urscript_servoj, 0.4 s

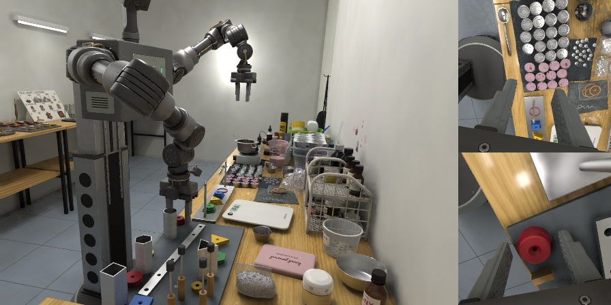R joints 84 34 -124 119 -59 -22 -96, 382 -245 28, 0 0 -100, 100 -5 0, 53. L joints 146 49 -131 129 -73 29 -118, 399 351 370, 0 0 -100, 98 -18 0, 40. Torso joints 759. Base. Camera 803 -1037 461, -31 92 -24, 95 32 4
servoj([1.4647, 0.5847, -2.1628, 2.0833, -1.0268, -0.3837, -1.6682]) # right
rq_move(133) # right
servoj([2.5401, 0.8568, -2.2789, 2.2540, -1.2694, 0.5066, -2.0665]) # left
rq_move(163) # left
set_torso([0.759])
set_base([0.000, 0.000, 0.0000])

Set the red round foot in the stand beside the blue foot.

servoj([1.4643, 0.5857, -2.1629, 2.0826, -1.0259, -0.3835, -1.6695]) # right
rq_move(226) # right
set_base([0.000, 0.000, 0.0002])
